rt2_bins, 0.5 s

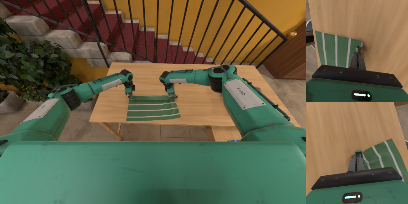R 648 -185 892, -13 -47 -87, -99 10 9, 3. L 639 188 894, -14 0 -99, 99 0 -14, 2. Base. Head 0 57. Camera 127 1 1607, 54 0 -84, 0 -100 0

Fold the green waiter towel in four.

0 102 127 128 141 100 118 253 99 128 128 128 106 128 250 128 128 128 128 128
